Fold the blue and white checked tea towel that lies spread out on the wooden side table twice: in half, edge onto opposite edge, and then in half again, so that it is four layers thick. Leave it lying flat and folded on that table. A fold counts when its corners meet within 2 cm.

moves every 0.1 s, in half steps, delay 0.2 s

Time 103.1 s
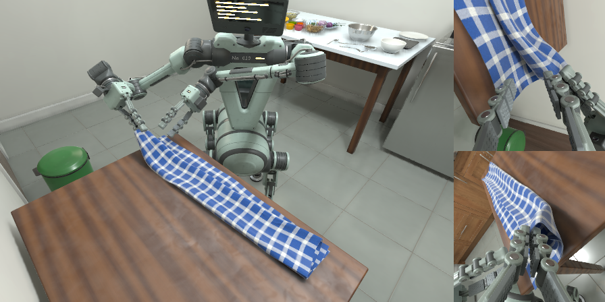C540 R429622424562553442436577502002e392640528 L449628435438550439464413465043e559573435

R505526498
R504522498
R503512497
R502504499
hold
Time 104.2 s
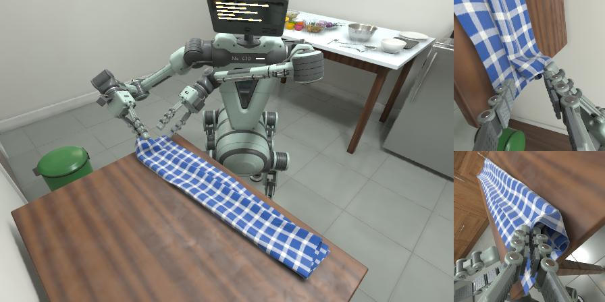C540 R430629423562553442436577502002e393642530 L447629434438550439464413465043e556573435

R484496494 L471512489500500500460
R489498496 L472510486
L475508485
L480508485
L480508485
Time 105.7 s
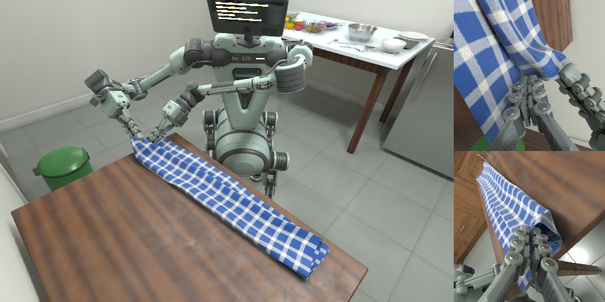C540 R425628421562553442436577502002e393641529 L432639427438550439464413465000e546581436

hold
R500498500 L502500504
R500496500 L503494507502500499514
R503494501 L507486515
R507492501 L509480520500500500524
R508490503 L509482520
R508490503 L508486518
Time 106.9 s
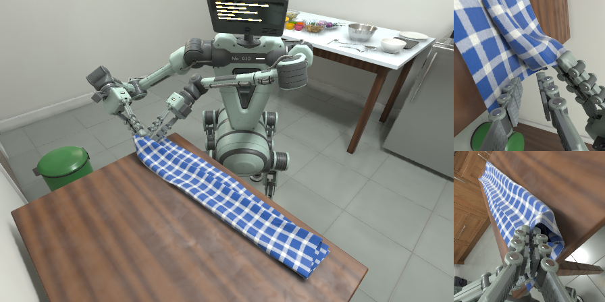C540 R428626422562553442436577502002e392640529 L435635433438550440464414465024e547578436

L491500491
L483500481500500500497e493494503
L482502480
L485502481
L485502482
L488500483
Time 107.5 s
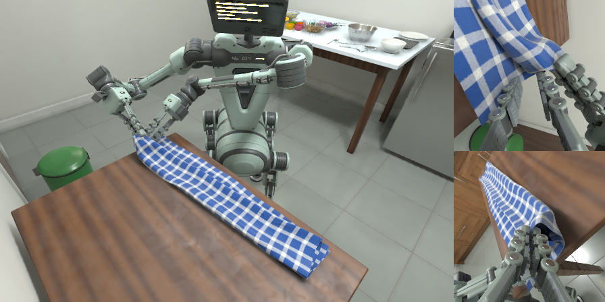C540 R428626422562553442436577502002e392640529 L432635430438550439464414465024e545578437

L491498489
L491498491
L493498494
hold
hold
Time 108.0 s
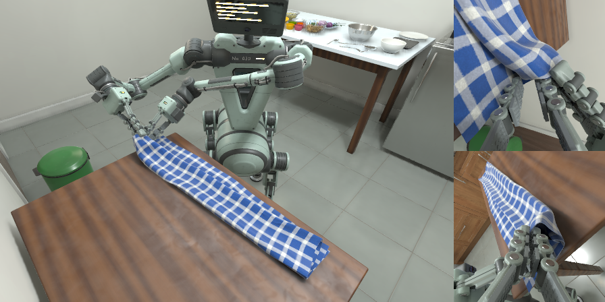C540 R427625422562553442436577502002e392640529 L429635426438550440464414465020e544579437

R500496500501500497500 L502500499500500500503
R500490500505502496500 L504502498500500500504
R502490504506504495500 L505502496
R504492505506506495500
R506496508506506495500 L500500496
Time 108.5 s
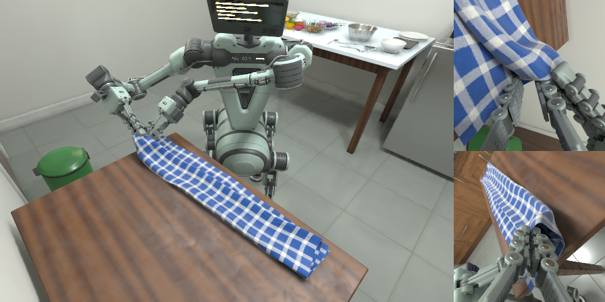C540 R427625422562553442437578503002e392640528 L429635426438550440464414465022e544579437

R504498509505504496500 L499500494
R503500507503502497500
hold
hold
hold
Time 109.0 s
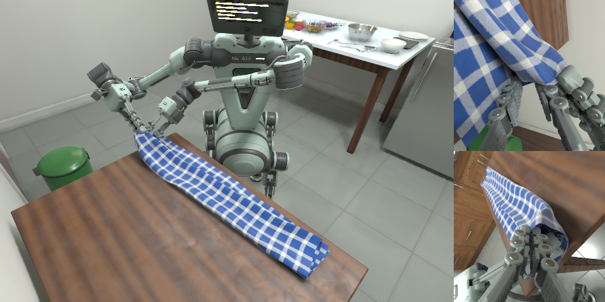C540 R428623423561553441440580509002e392640529 L429635425438550440464414465024e544579437

R497500499 L501498497500500500490
R494500496 L501498497500500500490
R493502494 L499500498500500500490
R496504495 L499500498500500500490
R497502497 L500500500500500500492
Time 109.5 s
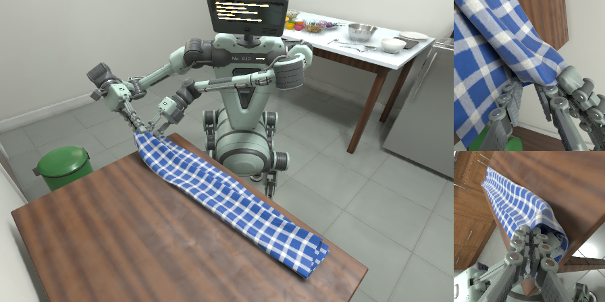C540 R428623423562553442441580510002e391639529 L429635425438550440464414465024e545579437

L500500500500500500493
L501500502500500500493
hold
L500500500500500500495
hold
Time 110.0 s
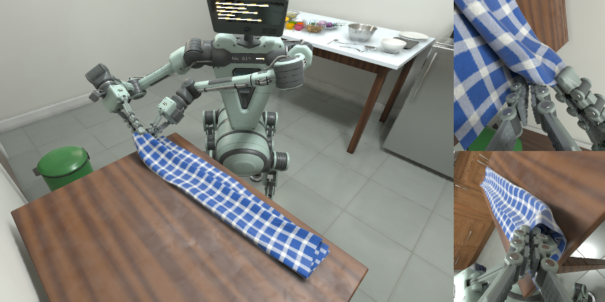C540 R427624422562553442441580510002e391639528 L429635425438550439464413465004e545579437

hold
hold
hold
R500498500
hold
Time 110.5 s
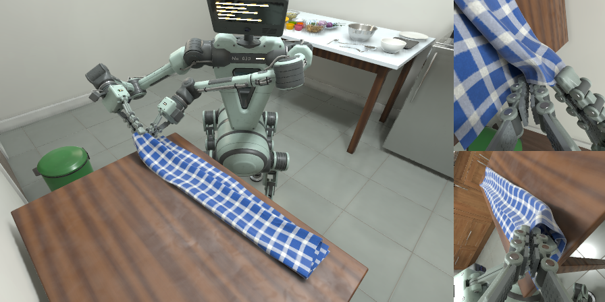C540 R427624422562553442441580510002e391639528 L429635425438550439464413465002e545579437

L501502502
R497504497498498501500 L504504505
R493510494496498502500 L508506507
R490512492496498502500 L511506510
R488512492499498503500 L512506512
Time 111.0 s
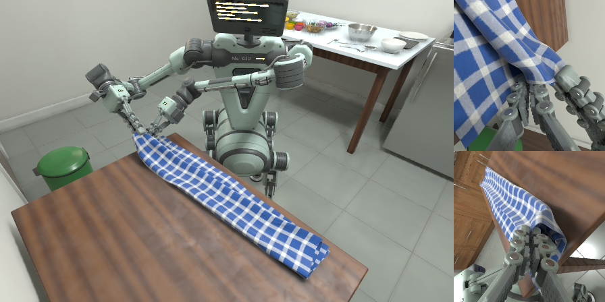C540 R427624422562553442440580509002e391639528 L430635425438550440464413465002e545579437

R486514493 L514506511
R486516493 L515506513
R486516493500502500500 L513504514
R489514496502502499500 L511502510
R489512496501504497500 L511504510
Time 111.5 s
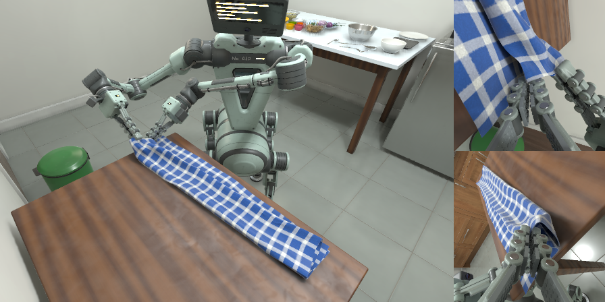C540 R424628420562553442439579507002e392640528 L433637428438550440464413465002e546579436

R489510494501504497500 L511504510
R489506494500504500500 L509504509
R489502494
hold
hold
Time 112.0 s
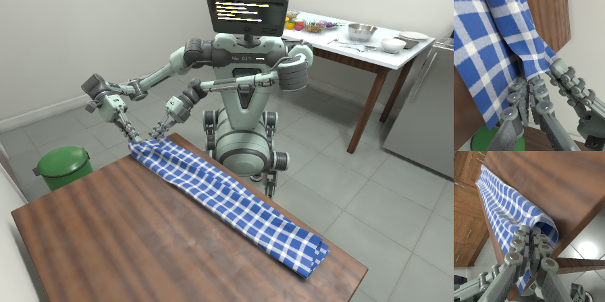C540 R424631420564552443442581509002e393641528 L434637429438550440464413466002e547579436

R489498496501506502500 L507500506502510499500
R492498497502506499500 L507498506503522497500
R495496498502506499500 L508496503503528497500
R495498498502506499500 L506496504503530497500
R497498499504506498500 L503496503503532497500e542472496
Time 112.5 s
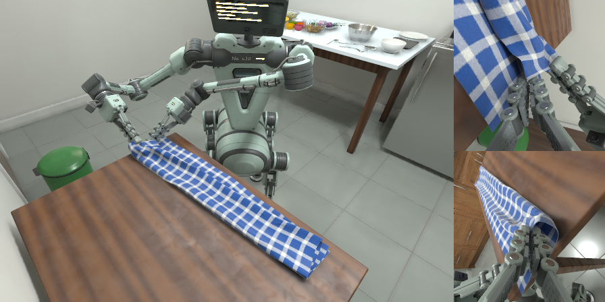C540 R423631420563553443443581511002e393641529 L434637429432551447459414469002e551579435

R498498501503506497500 L503496501503534497500
R499498503503504497500 L503494501501534497500
R501500502503504497500 L504494500501534497500
R500500500504504498500 L504494500501536497500
R500500500504504498500 L504494500501536497500
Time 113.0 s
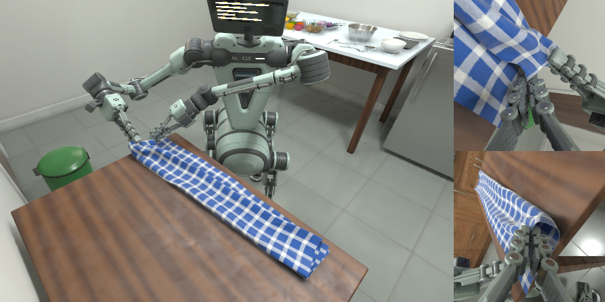C540 R423631421562553442445582516002e393641529 L435636429422554468450416480002e561573434

R500498500505504496500 L504496500500536496500
L504496500500536496500
R498498501503502497500 L504496500501536497500
R500500500505504496500 L504498500499536498500e452460535
R500500500505504496500 L505500502498536496500
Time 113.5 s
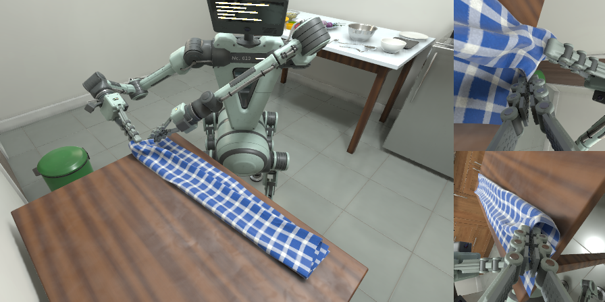C540 R423630421562553442448583520002e393641530 L436635429417556499444417499002e557554442

R500498500503502497500 L507500501500536496500
R498498501503502497500 L507500501500538496500e472514502
R499498498503504497500 L507500501498538496500e483530488
R499500498504504498500 L506502499498538496500
R500500500505504498500 L506502499499536498500
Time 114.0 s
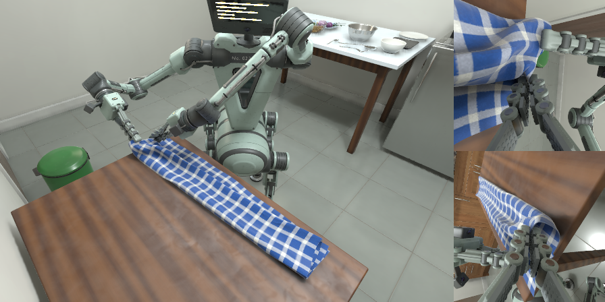C540 R423630421562553442452584525002e392640530 L438635429424559527444420520002e545549448

R498498501505504496500 L506500499499538498500e474542490
L506500499499536498500e481548487
R497500499501502497500 L504500500499522498500
R499500498
L501500502
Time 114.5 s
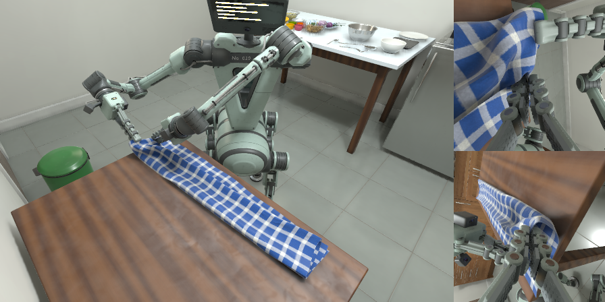C540 R424630421562553442455584529002e392640530 L439635428439561550452421538002e539560445

hold
R497500499499500503500
R503496497493494508500
R507492492484488514500
R508490490481486517500
R508490490481486517500
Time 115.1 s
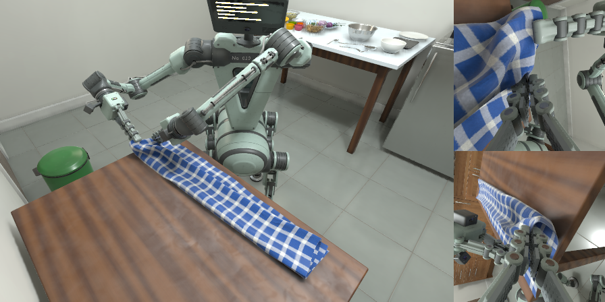C540 R424630420562553442453584526002e392640529 L439635428440562551452421539002e538562444

R508490490483486516500
R507490492484488514500
R504494494491492509500
hold
hold
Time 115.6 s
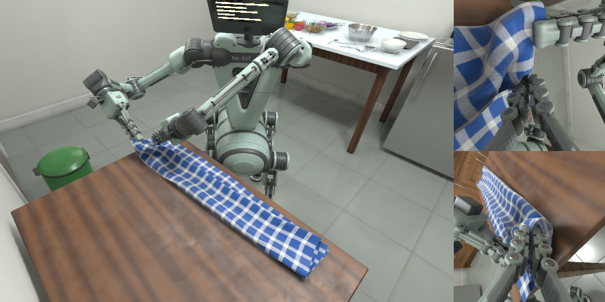C540 R426627418562553442438579506002e391639526 L440635428439562550452421539002e538562444

R499498498497502499500
hold
hold
R495506502500508487500
R491512509501514473500
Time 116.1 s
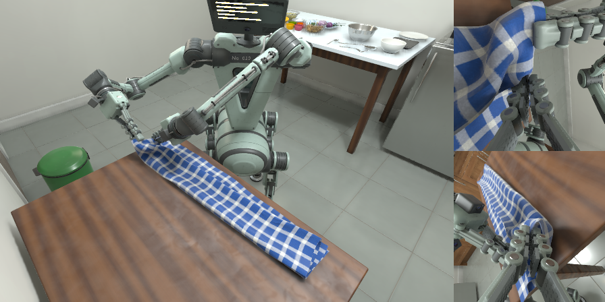C540 R427627418562553442437578504002e391639526 L440635428439562550452421539002e538562444

R490516511498514468500e539548533
R492516510498512470514
R496510506498508481500
R498504501
R500502500502500499500
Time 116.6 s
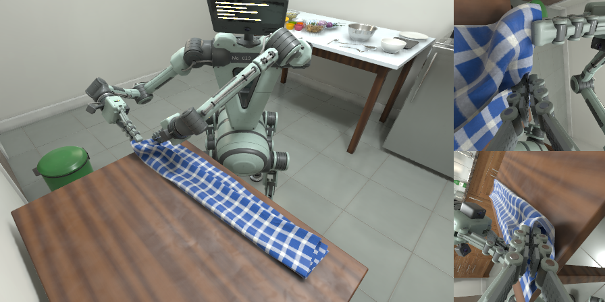C540 R425630420566541437453588509002e398648532 L440635428440562550452421539002e538562444

hold
hold
hold
R504498498
R507496497
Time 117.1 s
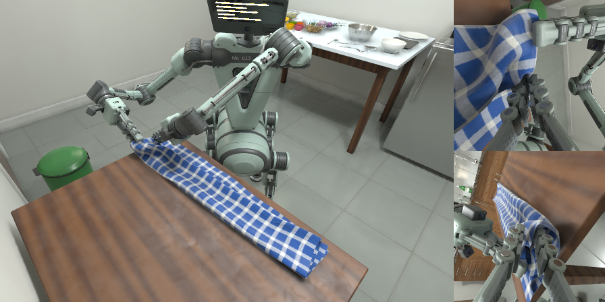C540 R425631420567537435459591510016e399649532 L439635429439562551452421539002e538562444

R507496497
R504498498
hold
R502500499
hold
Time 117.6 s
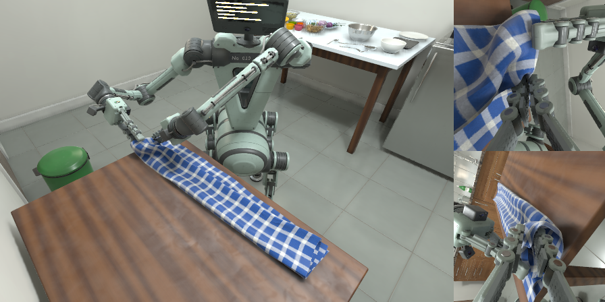C540 R426630420567537436458590510016e399649532 L439635429439562550452421539002e538562444

hold
R502498504500500500510
R505496506500500500512
R510498507
R512502508
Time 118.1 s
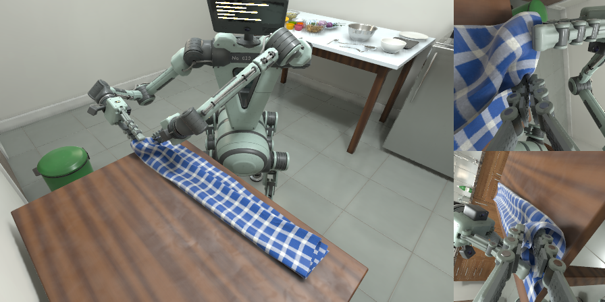C540 R426630420567537435458590510016e399649532 L439635429439561550452421539002e538562444

R515502504
R518502501
R515502495
R510502493
hold
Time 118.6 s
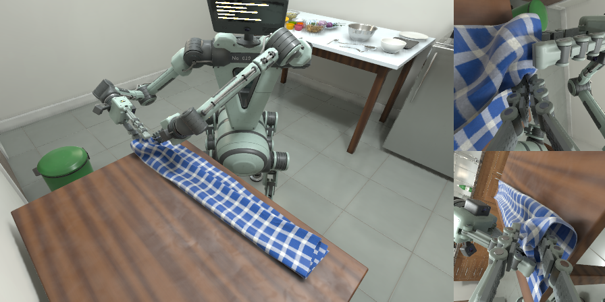C540 R430630421567537436458590510028e400650533 L440635429439561550452421539002e538562444

R502500499
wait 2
R503500501500500500494
R503498501500500500486
hold
R498500501500500500480
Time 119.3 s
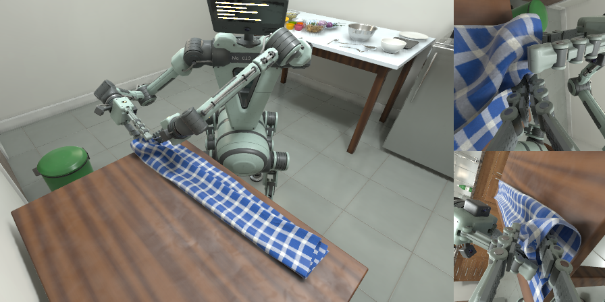C540 R431630420567537435459590510028e400650533 L439635429439562550452421539002e538562444

R496502500
R496504500500500500495
R496506500
R496508502
hold
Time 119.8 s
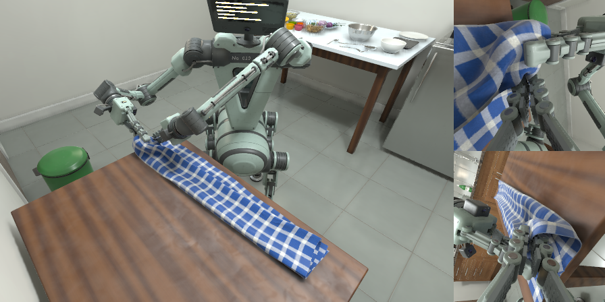C540 R431630420567537435459590510002e400650533 L439635429439561550452421539002e538562444

hold
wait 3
L498496501498500501510
L496494502498500501512
L496494502500500500500
L498494501
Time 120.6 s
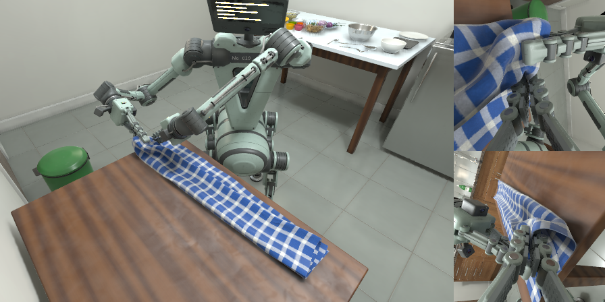C540 R431631420567537435459591510003e401650533 L439635429439562550452421539002e538562445

hold
L500498500500500500509
L504496498
L510492493
L515484489
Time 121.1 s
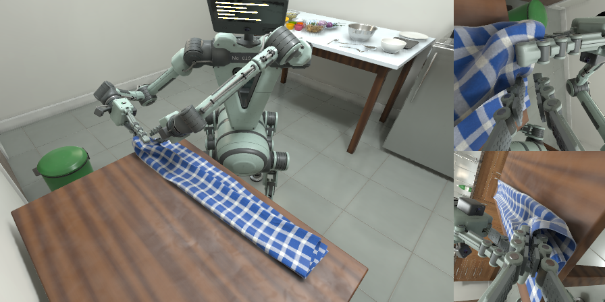C540 R431631421567537435459590510002e401650533 L439634429439562550452421539015e538561445

L518480485501498502500
L524474489506488508503
L531472495509476516500
L535474495509470516500
L533478496508470512500
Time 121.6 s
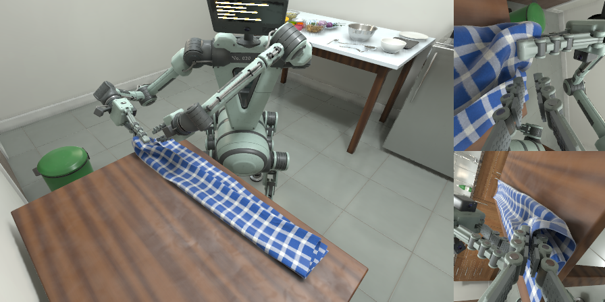C540 R430631420567537435459591510002e401650533 L442630427438560550453420538017e544558444

L521488497505482506500
L508496499503494501500
hold
hold
L512500497499486498500
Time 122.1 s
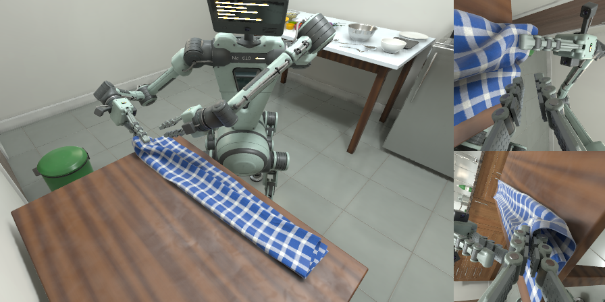C540 R431631420567537435459591510002e401650533 L450624426422550538455413522018e560552443

L525500493498470496500
L533498490498464496500
R500500500 L534498489498462496503
L538498487499464494500
L540498486499464494500
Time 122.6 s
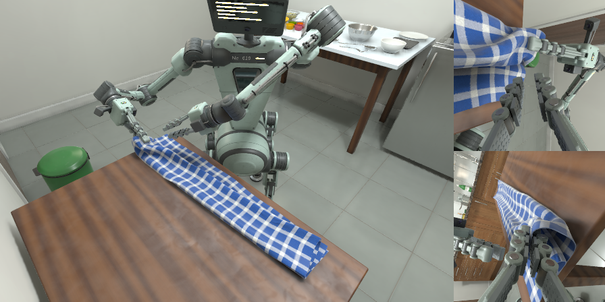C540 R431631421567537435459590510002e401650533 L453624425418552525451414515018e567546445

L540500482499464494500
L544500480501464493500
L547496478501464493500
L550496479501466493500
L551496477501464493500
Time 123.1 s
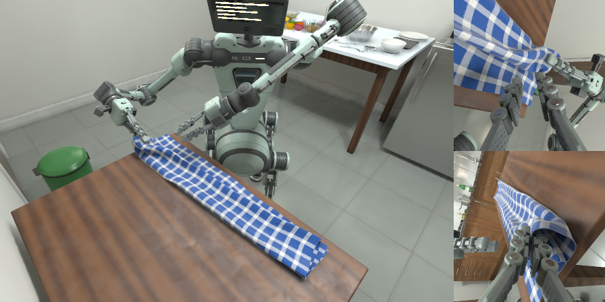C540 R431631420567537435459591510002e401650533 L465624420418557492444417495021e581541449

L551494477502464495503
L554492473502464495500e525482522
L557492472504464494500e513470529
L560490468505464491500e509466533
L567492463505466491503e502462539
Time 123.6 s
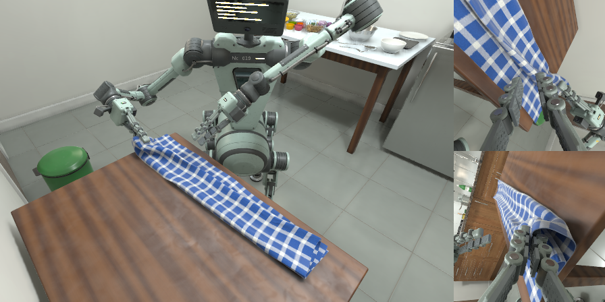C540 R431631420567537435459591510002e401650533 L478623414427561469444421476021e592538453

L575492457505470491500
L581492450507474490500e495458546
L571494452507484492500e492466536
L558498458506494493500e492476526
L552498459504498494500e523504503
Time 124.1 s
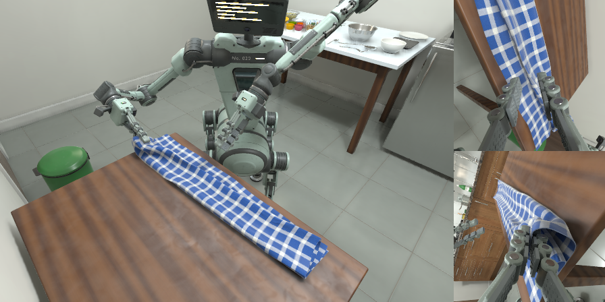C540 R430631420567537435459591510002e401650533 L497620404445567451449426456026e594528464

L557500452506498493500e581554474
L570504442507500492500e619598457
L580510435509500491500e610610461
L582510430507500492500
L578510429507500490500
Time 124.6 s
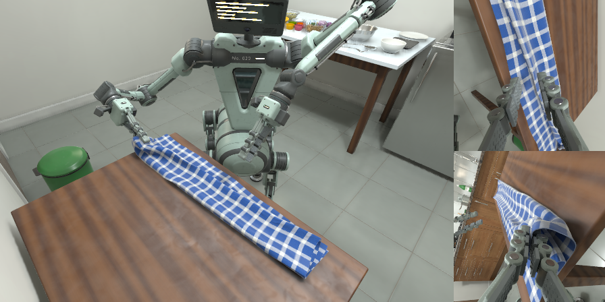C540 R430631420567537435459591510002e401650533 L516620389452574453447433448026e608537462

L574510427507500490497
L572514426507500490500
L569516425507500490500
L565516426507500490500
L558518430507500492500
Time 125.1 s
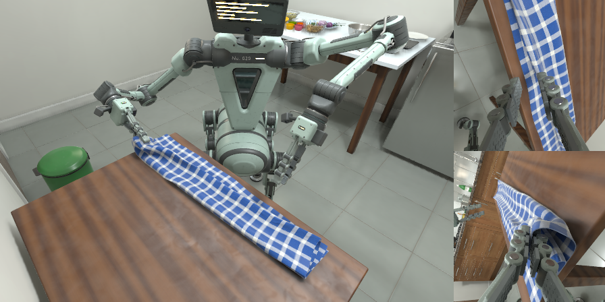C540 R431631420567537435458590510002e401650533 L538623370459582460442442443026e620555455

L552522435507500492500
L544526438505498491500e466524469
L534526445504498494500e462522469
L525528449502500495497
L516530458502500495500
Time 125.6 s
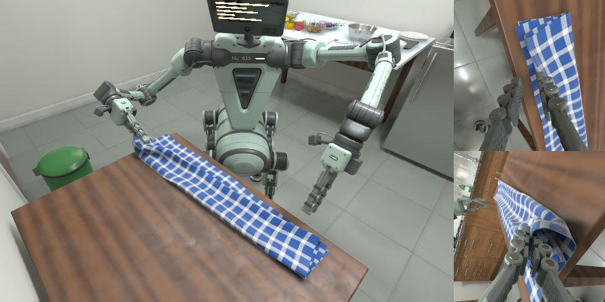C540 R431631420566538435458590510002e401650533 L552628352464587466438451439023e614565446

L509528467
L504518480
hold
hold
hold
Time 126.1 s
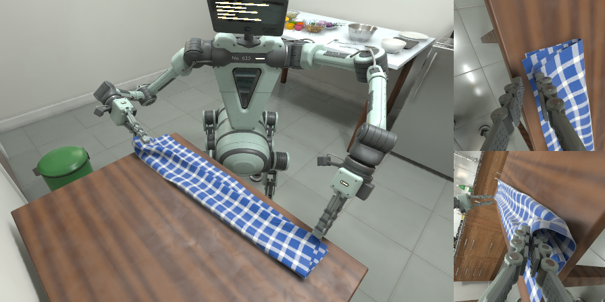C540 R431631420567537435458590510002e401650533 L558635341467589469436455438020e605573440

hold
hold
L497502493
L492504488500500500497
L490504487
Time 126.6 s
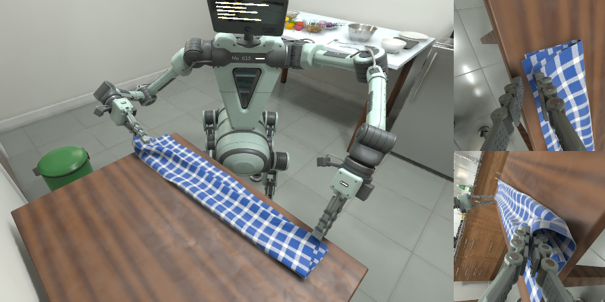C540 R431631420567537435459590510002e401650533 L558636340468589468436455438020e605573440

L491504489500500500490
L492504493
L494504496500500500486
L497502499
L502504499500500500495
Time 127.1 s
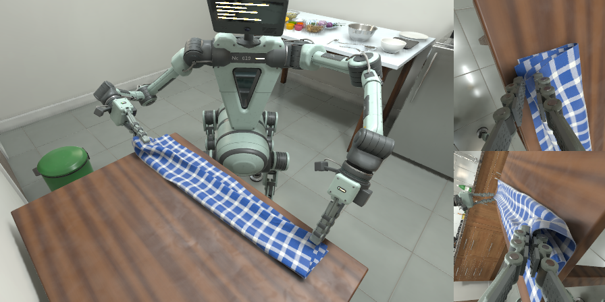C540 R431631420567537435458590510002e401650533 L555637337467589468436455438011e601575438

L503504501
L503504503
hold
L501500502
hold
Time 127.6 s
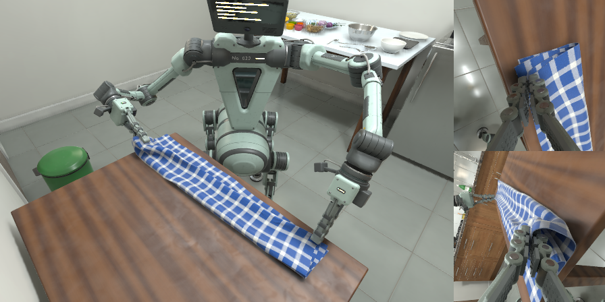C540 R431631420567537435459590510002e401650533 L556638338467589468436455438002e601575438

L500498500
hold
hold
hold
R498490501 L501484493498500501500
R495478502 L500468485497500503500
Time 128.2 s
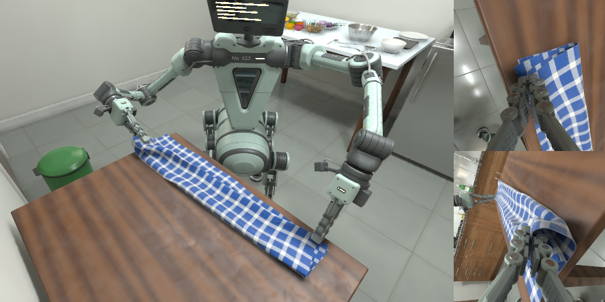C540 R431631420567537435459590510002e401650533 L556637338467589469436455438002e601575438

R491470504 L499458478494500505500
R488468503 L499458474493498508500
R488466503 L500454471491498509500
R486466502 L497452469489500509500
R485464500 L492452464486500513500
